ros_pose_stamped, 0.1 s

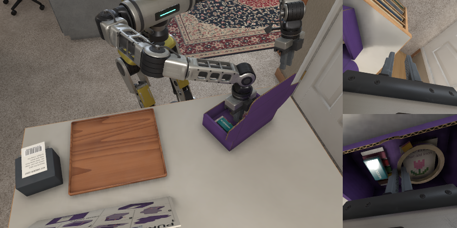R 549 8 37, 14 0 -99, 0 100 0, 8. L 515 284 133, 26 -1 -96, 1 100 0, 26. Base. Camera 858 -523 822, -49 35 -80, 59 80 -2
right_pose: {position: {x: 0.5485, y: 0.0077, z: 0.0372}, orientation: {x: 0.001, y: 0.998, z: 0.000, w: 0.068}}
right_gripper: {position: 0.0079}
left_pose: {position: {x: 0.5148, y: 0.2840, z: 0.1329}, orientation: {x: 0.005, y: 0.991, z: -0.002, w: 0.133}}
left_gripper: {position: 0.0256}
base: {forward: 0.0000, left: 0.0000, turn_left: 0.000}

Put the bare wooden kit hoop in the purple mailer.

right_pose: {position: {x: 0.5487, y: 0.0077, z: 0.0333}, orientation: {x: 0.001, y: 0.998, z: 0.001, w: 0.069}}
right_gripper: {position: 0.0219}
left_pose: {position: {x: 0.5157, y: 0.2811, z: 0.1359}, orientation: {x: -0.008, y: 0.991, z: 0.000, w: 0.133}}
base: {forward: -0.0001, left: 0.0000, turn_left: 0.000}
